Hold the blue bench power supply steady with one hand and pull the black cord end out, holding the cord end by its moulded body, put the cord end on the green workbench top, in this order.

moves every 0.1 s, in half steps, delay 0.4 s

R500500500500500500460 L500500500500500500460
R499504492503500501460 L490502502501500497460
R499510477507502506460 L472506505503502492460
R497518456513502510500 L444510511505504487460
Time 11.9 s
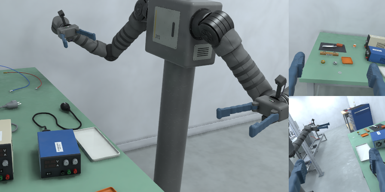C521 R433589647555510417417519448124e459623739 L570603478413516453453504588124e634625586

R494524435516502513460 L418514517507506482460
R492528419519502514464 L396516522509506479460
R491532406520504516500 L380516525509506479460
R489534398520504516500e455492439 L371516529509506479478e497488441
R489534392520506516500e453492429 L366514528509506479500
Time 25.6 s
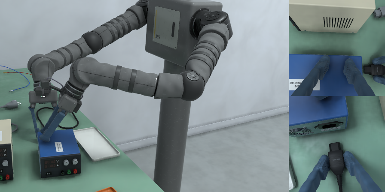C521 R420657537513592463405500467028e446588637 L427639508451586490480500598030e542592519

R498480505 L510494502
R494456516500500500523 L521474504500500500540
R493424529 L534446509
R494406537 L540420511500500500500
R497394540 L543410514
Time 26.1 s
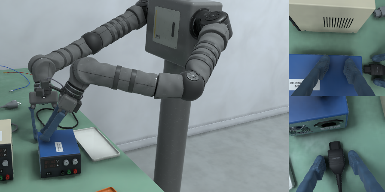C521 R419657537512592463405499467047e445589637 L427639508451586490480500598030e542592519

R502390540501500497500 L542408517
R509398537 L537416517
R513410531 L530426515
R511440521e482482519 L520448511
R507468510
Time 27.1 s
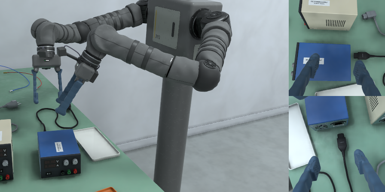C521 R420626548512592463405500468070e430581653 L439614512451586489479500598070e551580512

hold
R501500502
hold
hold
R500500500
hold
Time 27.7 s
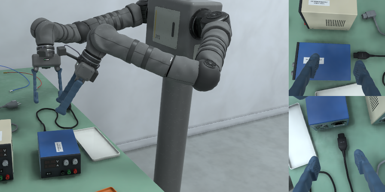C521 R420625548513592463405500468070e430580653 L439614512451587490479500598070e551580512

hold
hold
hold
hold
hold
hold
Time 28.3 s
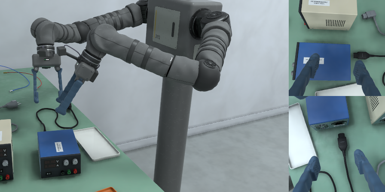C521 R420625549513592463405500468070e430580653 L439614512451587490479500598070e551580512

hold
hold
hold
hold
hold
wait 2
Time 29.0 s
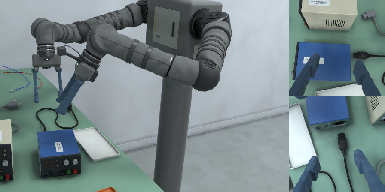C521 R420625549513592463405500468070e430580653 L439614512451587490479500598070e551580512

hold
hold
hold
hold
hold
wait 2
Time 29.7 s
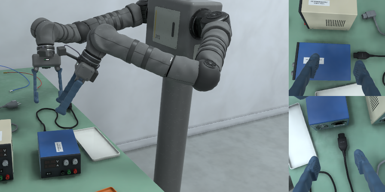C521 R420625549513592463405500468070e430580653 L439614512451587490479500598070e551580512

hold
hold
hold
hold
hold
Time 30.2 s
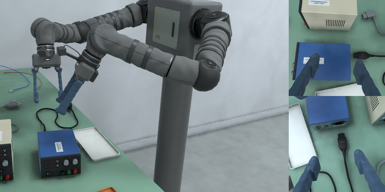C521 R420625549513592463405500468070e430580653 L439614512451587490479500598070e551580512

hold
hold
hold
hold
hold
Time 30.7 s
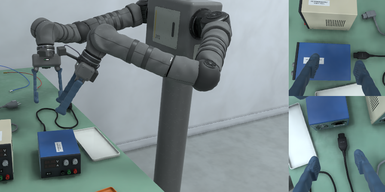C521 R420625549513592463405500468070e430580653 L439614512451587490479500598070e551580512

done
